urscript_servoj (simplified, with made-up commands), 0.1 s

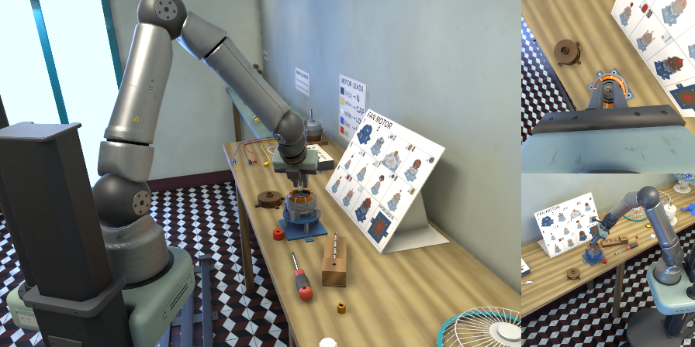R joints 10 24 -41 127 79 39 68, 432 -282 141, 53 0 -85, 0 -100 0, 16. Torso joints 507. Base. Camera -613 -518 610, 88 29 -38, 29 -95 -7
servoj([0.1744, 0.4151, -0.7220, 2.2107, 1.3718, 0.6750, 1.1837])
rq_move(218)
set_torso([0.507])
set_base([0.000, 0.000, 0.0000])

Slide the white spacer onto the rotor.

servoj([0.1972, 0.4477, -0.6973, 2.2202, 1.4381, 0.6725, 1.1172])
rq_move(227)
set_base([0.000, 0.000, -0.0001])
